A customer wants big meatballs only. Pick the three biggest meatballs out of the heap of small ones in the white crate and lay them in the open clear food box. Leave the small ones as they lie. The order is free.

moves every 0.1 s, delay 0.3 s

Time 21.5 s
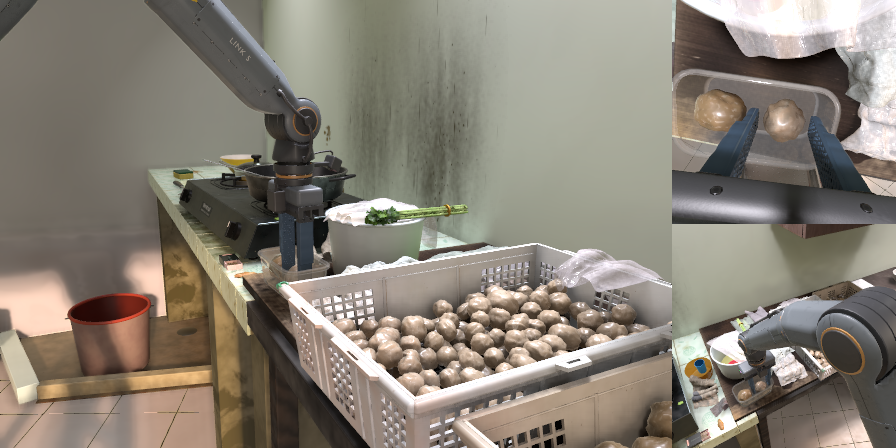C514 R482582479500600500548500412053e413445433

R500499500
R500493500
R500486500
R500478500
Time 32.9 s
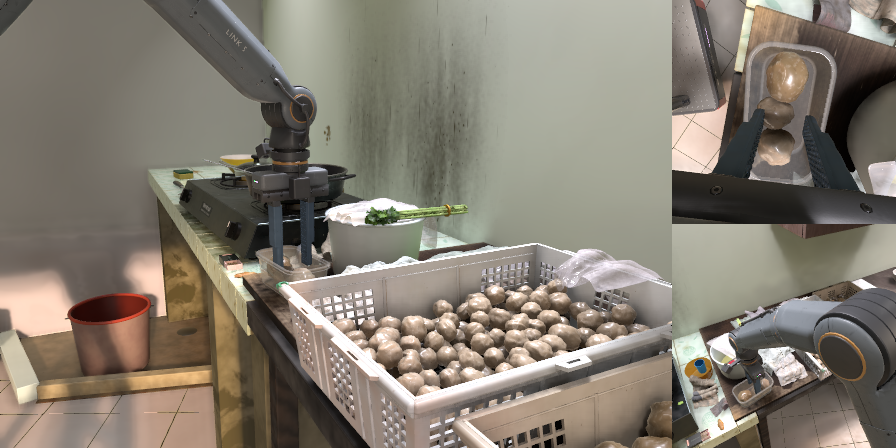C514 R479576485500600500586500551046e410444434

R497456498
R490456492
R482461487
R476470483
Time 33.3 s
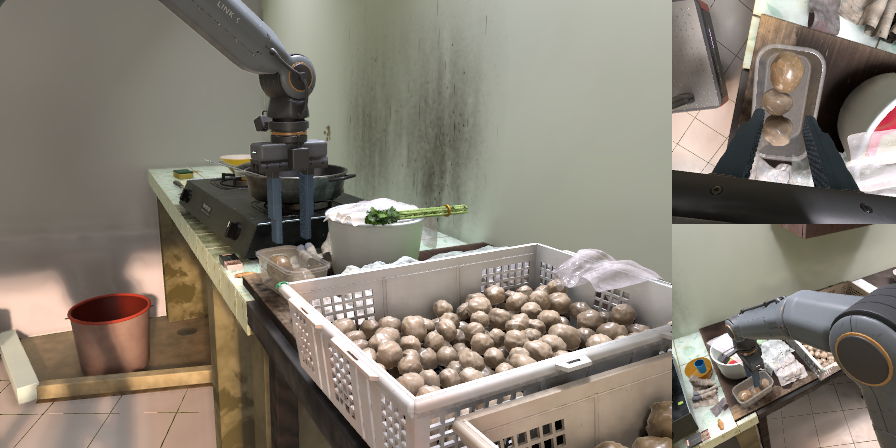C514 R479560485500600500586500551054e404439429

R475480481
R479488484
R485493489
R492497495
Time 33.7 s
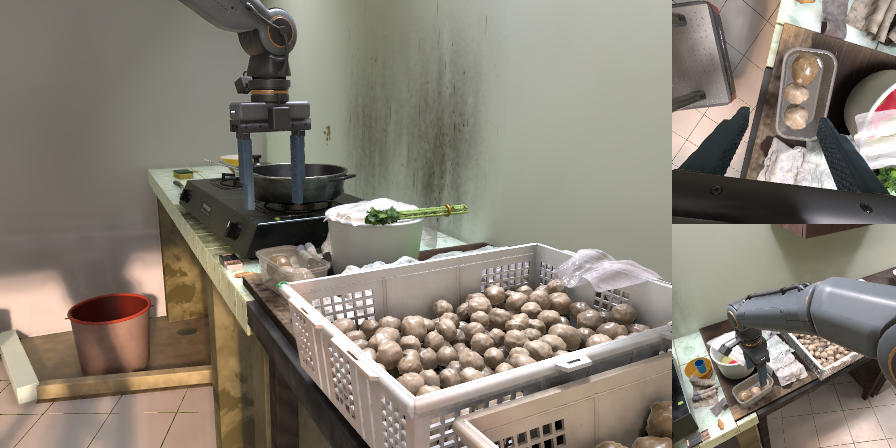C514 R469546478500600500586499551080e392431420

hold
hold
hold
hold
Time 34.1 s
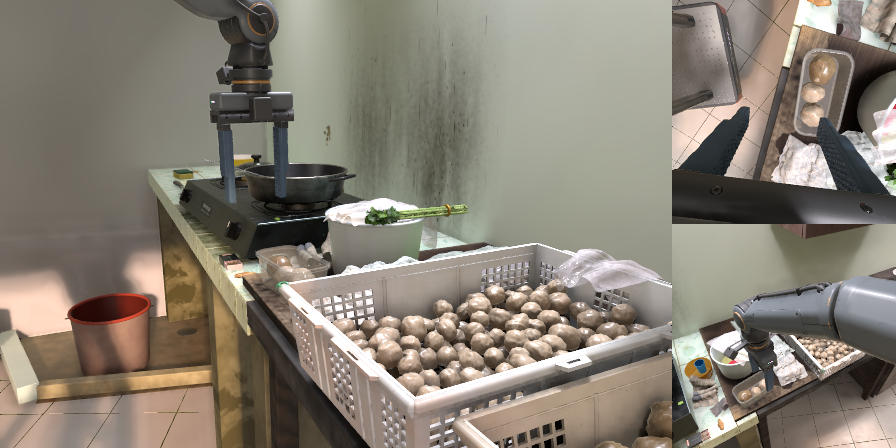C514 R465544475500600500586500551080e388429417

hold
hold
hold
hold
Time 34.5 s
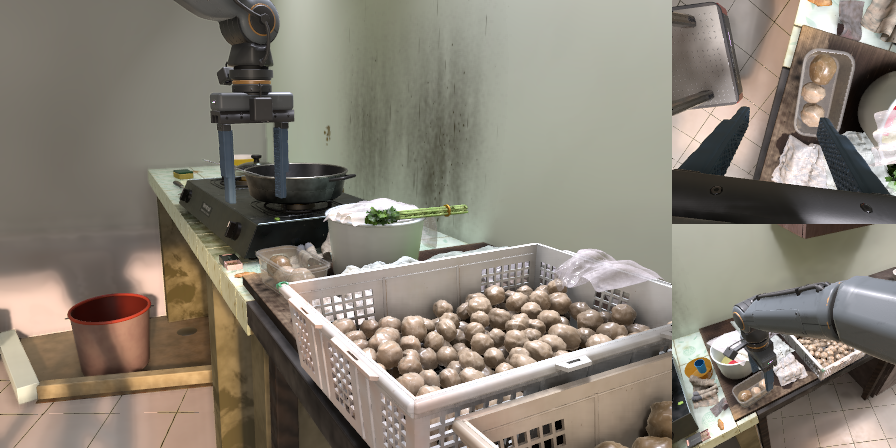C514 R465544475500600500586500551080e388429417

hold
hold
hold
hold
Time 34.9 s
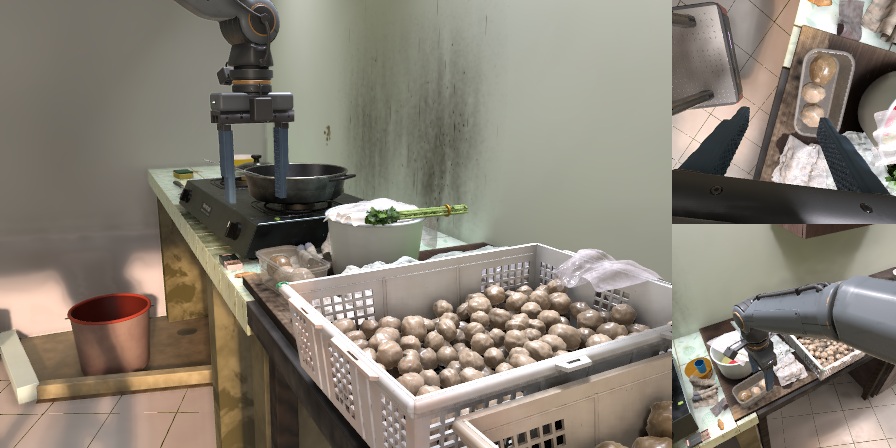C514 R465544475500600500586500551080e388429417

done
